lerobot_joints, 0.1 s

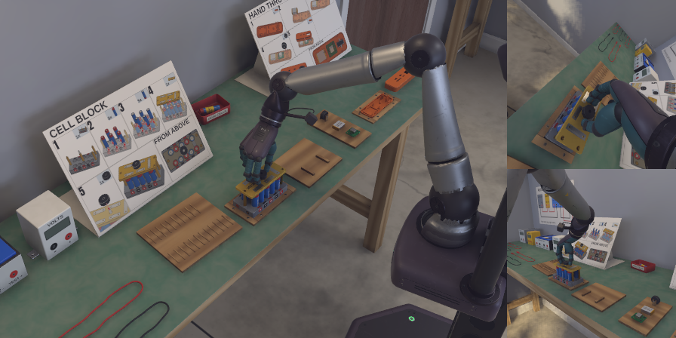R joints 32 33 38 90 20 58 -90, 537 76 96, 0 -1 -100, 15 99 0, 36, tips 15 21 124, 24 72 126, 7 72 125, -10 41 66, -22 39 59. Torso joints 593. Base. Camera 24 1193 1235, 32 -67 -68, -89 -45 2
{"j1.pos": 31.8, "j2.pos": 32.8, "j3.pos": 38.4, "j4.pos": 89.9, "j5.pos": 19.6, "j6.pos": 58.0, "j7.pos": -90.4, "grip.pos": 38, "thumb_x.pos": 15.0, "thumb_y.pos": 21.2, "thumb_z.pos": 124.2, "index_x.pos": 23.8, "index_y.pos": 72.4, "index_z.pos": 125.6, "middle_x.pos": 6.6, "middle_y.pos": 72.2, "middle_z.pos": 124.9, "ring_x.pos": -9.9, "ring_y.pos": 40.6, "ring_z.pos": 65.7, "little_x.pos": -21.6, "little_y.pos": 39.4, "little_z.pos": 59.1, "t1.pos": 592.6, "forward.pos": 0.0, "left.pos": 0.0, "turn_left.pos": 0.0}

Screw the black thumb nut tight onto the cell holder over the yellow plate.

{"j1.pos": 26.9, "j2.pos": 44.0, "j3.pos": 41.9, "j4.pos": 74.5, "j5.pos": 7.7, "j6.pos": 81.9, "j7.pos": -108.8, "grip.pos": 34, "thumb_x.pos": 15.0, "thumb_y.pos": 24.2, "thumb_z.pos": 124.2, "index_x.pos": 23.8, "index_y.pos": 68.4, "index_z.pos": 125.6, "middle_x.pos": 6.6, "middle_y.pos": 70.2, "middle_z.pos": 125.0, "ring_x.pos": -9.9, "ring_y.pos": 40.6, "ring_z.pos": 65.5, "little_x.pos": -21.4, "little_y.pos": 39.5, "little_z.pos": 59.2, "t1.pos": 592.6, "forward.pos": 0.0, "left.pos": 0.0, "turn_left.pos": 0.0}
